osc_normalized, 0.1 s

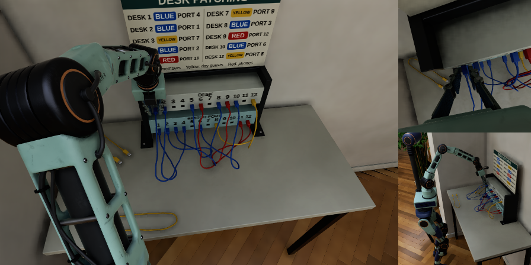R 630 82 217, 32 5 -95, 15 -99 0, 24. Base. Camera 23 -75 820, 64 -1 -77, 1 -100 2

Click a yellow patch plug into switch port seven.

[-0.028, 0.008, 0.061, -0.002, -0.007, -0.028, 0.65, 0.000, 0.000, 0.000]
